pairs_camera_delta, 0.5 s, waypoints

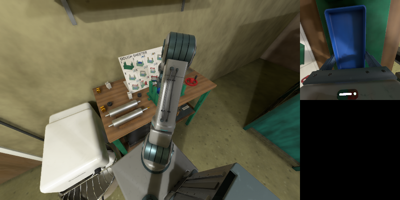R 99 -72 852, 1 64 77, 50 66 -56, 89. Base. Head -38 50. Camera 635, 0 -65 -76

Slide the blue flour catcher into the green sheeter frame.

position x=+0 y=+1 z=+1 rotation rx=-0.1 ry=+0.3 rz=-0.3 grip=+13 | base forward=+0 left=+0 turn_left=+0.0
